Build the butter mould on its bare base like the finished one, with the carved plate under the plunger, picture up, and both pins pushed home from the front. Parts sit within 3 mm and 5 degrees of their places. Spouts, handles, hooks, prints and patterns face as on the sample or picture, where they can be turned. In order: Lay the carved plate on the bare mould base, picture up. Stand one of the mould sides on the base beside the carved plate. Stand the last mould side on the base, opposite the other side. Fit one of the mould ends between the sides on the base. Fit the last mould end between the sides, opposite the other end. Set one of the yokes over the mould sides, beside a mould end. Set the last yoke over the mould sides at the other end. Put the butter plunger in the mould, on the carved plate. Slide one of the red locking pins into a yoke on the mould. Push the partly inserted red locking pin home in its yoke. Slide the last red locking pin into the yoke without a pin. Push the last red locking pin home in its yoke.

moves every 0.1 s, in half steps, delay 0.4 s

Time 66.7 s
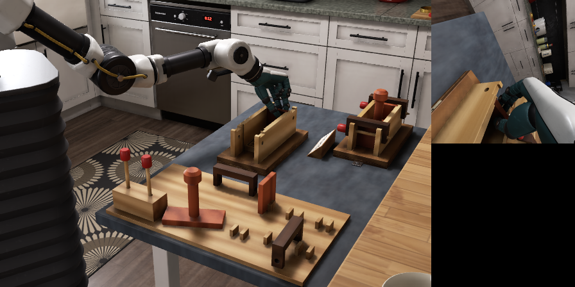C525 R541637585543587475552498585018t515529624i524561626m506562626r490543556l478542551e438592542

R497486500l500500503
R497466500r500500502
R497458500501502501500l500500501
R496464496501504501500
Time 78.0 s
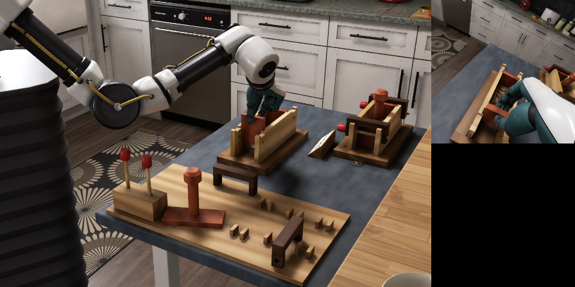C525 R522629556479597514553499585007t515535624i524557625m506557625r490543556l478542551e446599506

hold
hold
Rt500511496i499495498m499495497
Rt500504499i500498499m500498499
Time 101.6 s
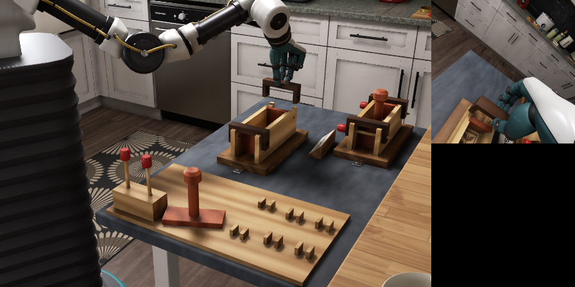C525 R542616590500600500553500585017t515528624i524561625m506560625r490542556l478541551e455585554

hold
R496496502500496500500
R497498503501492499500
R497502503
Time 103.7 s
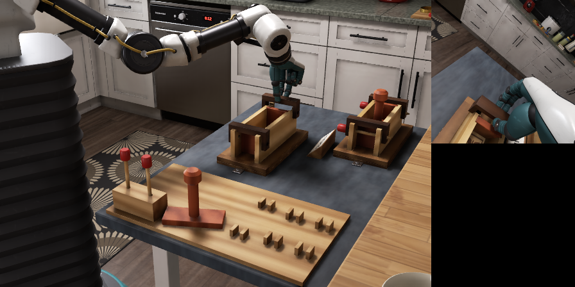C525 R542628591500600501549499587017t515528624i524561625m506560625r490542556l478541551e454585555

R496508502
R497508500
hold
hold
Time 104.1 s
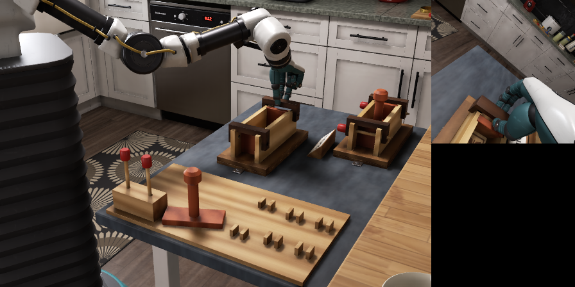C525 R542630591501600501549499587017t515528624i524561625m506560625r490542556l478541551e454586555

Rt500511497i499495498m500493497r500501500
Rt500504499i500498499m500498499r500501500
Rt500499500i500501500m500501500r500499500
Rt500497500i500503500m500503500r500499500
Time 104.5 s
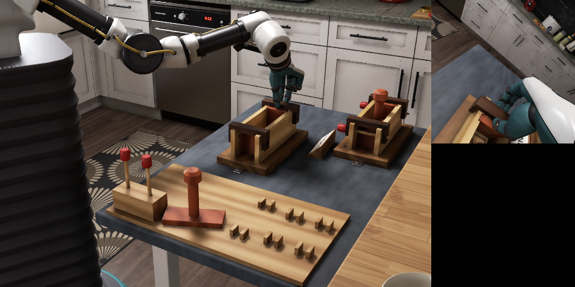C525 R542632591501600501549499587017t516528624i524561625m506560625r490542556l478541551e454586556

Rt500495500i500505500m500505500
Rt500492500i500510500m500511500r500499504l500500503
Rt499491500i500508500m500509500l500499503
Rt499492500m500505500r500499507l501498506
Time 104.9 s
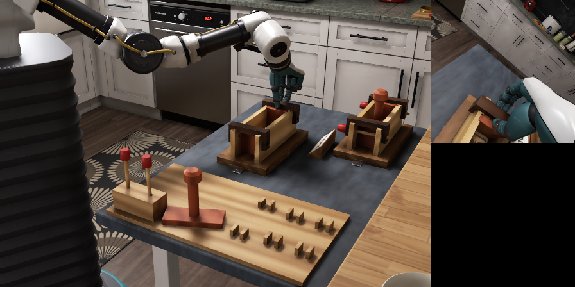C525 R542632591501600501549499587019t516527624i524562625m506561626r490543556l478541551e454586556

R496496499t499493500i500501500l500499503
R497478500t500501500r500500504
R496462502t500503500l500500502
R496444502t500505500r500500502
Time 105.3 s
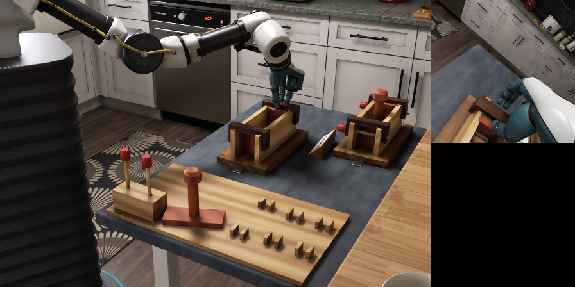C525 R542632591501600501549499587033t516522624i524570625m506570626r490541559l478541553e454586556

R496440502
R497454500l500500502
hold
hold
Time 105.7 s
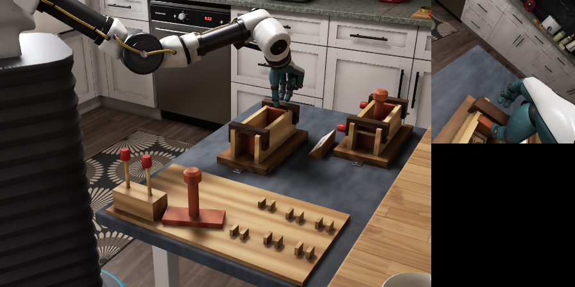C525 R542629591501600501549499587038t515519624i524571625m506571626r490541564l478540556e454586555

Rl501499501
hold
hold
hold
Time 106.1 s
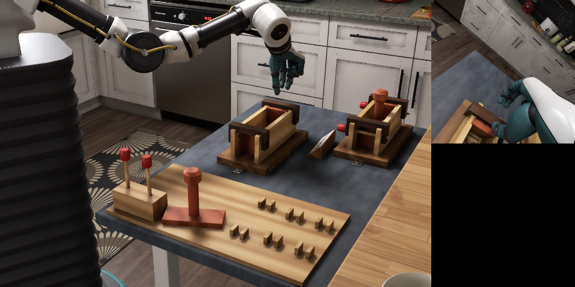C525 R542621591501600501549499587035t515522624i524571625m506571626r490541565l478540559e455585555

R497496500
hold
hold
hold
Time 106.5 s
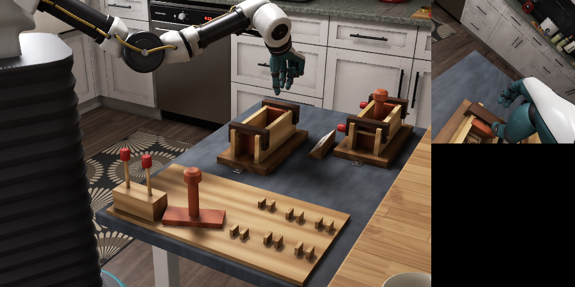C525 R542621591501600501549499587035t515522624i524571625m506571626r490540566l479539560e455585555

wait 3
B501502499
B504506494
B509513487
B514520481
B519527474
B524533469
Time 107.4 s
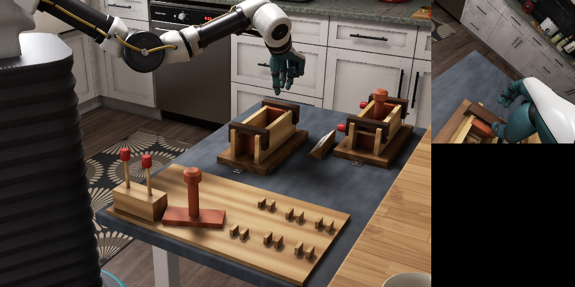C525 R542621591501600501549499587035t515522624i524571625m506571626r490540566l479539560e455585555

B529539462
B532544458
B535548453
B538551450
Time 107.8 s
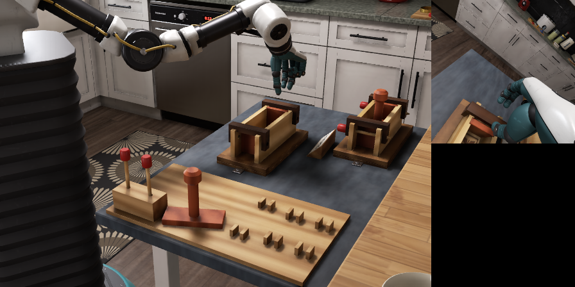C525 R543621591501600501553499585035t515522624i524571625m506571626r490540566l479539560e454585560

B541555446
B543557444
B544558443
B543559442
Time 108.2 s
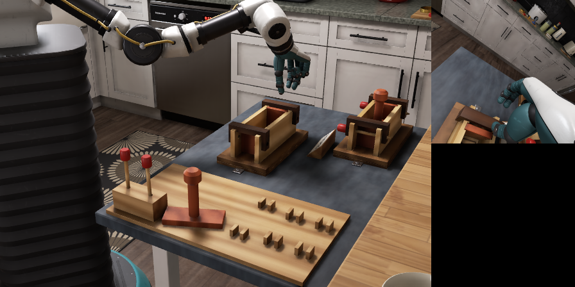C525 R546621591501600501563499578035t515522624i524571625m506571626r490540566l479539560e454585571

B542560441
B541557444
B540555447
R486490498 B539552449
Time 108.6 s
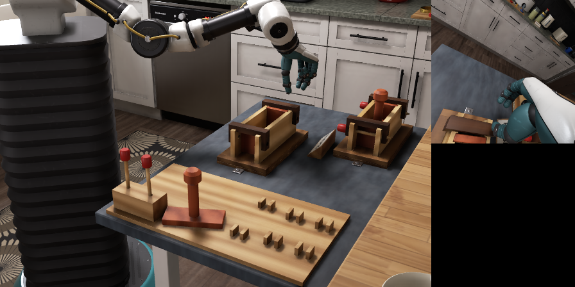C525 R553622592500600501575499567035t515522624i524571625m506571626r490540566l479539560e457585586

B537548452
R503496503 B535543457
B531540462
R492498500 B526535467
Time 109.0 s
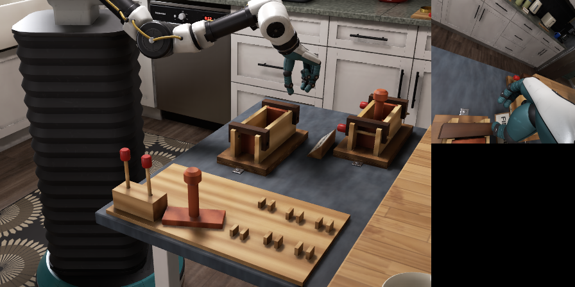C525 R553622590499600500585500553035t515522624i524571625m506571626r490540566l479539560e456589598

B520528472
B516522478
B510515486
B505508492
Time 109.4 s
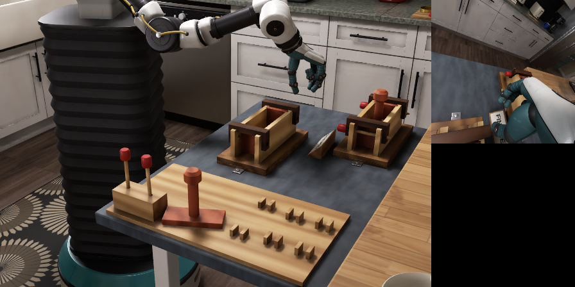C525 R558621589501600500591499542035t515522624i524571625m506571626r490540566l479539560e461588610

hold
hold
R496492502
hold
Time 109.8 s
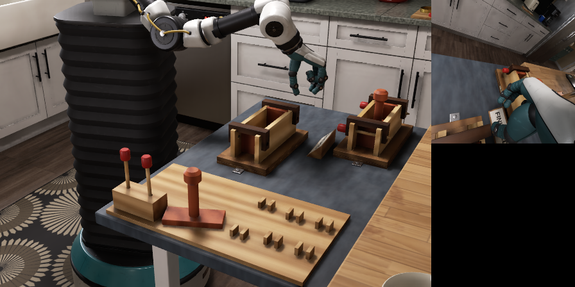C525 R558622588500600501593500536035t515522624i524571625m506571626r490540566l479539560e464589615

hold
hold
hold
hold
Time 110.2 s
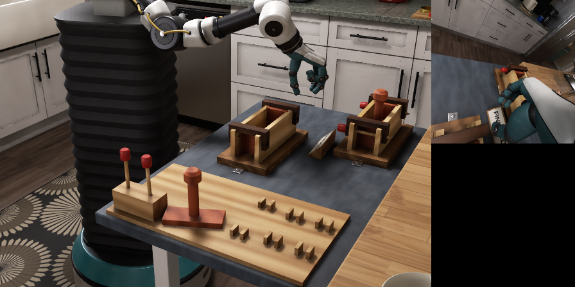C525 R558621587501600500594499535035t515522624i524571625m506571626r490540566l479539560e464589615

hold
R490498499499502499500t500488500i500512500m500513500
R486496492t500487500i500513500
R471496470493506496500
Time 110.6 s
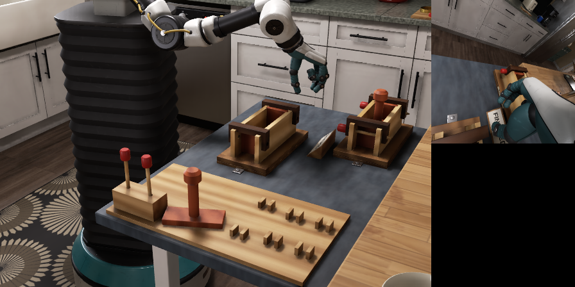C525 R559621588501600500594499535035t515522624i524571625m506571626r490540566l479539560e464589616

R453496445487510496500
R435498420483512495500
R423496404479514494500
R417496392477516492500
